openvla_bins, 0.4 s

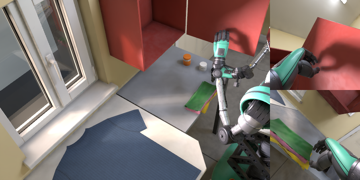R 524 -49 1813, -14 50 85, -84 -52 16, 38, tips 15 20 124, 21 74 125, 4 73 125, -12 74 121, -27 76 109. L 497 -303 1562, 24 -79 57, 12 60 79, 14, tips 15 -32 124, 21 -61 125, 4 -61 125, -12 -62 121, -27 -64 109. Base. Camera 2169, -9 -67 -73

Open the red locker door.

128 128 128 128 128 128 101 128 128 128 128 128 128 128 128 128 128 128 128 128 128 128 128 120 135 128 125 125 36 128 128 128 128 128 128 128 128 128 128 128 128 128 128 128 128 128 128
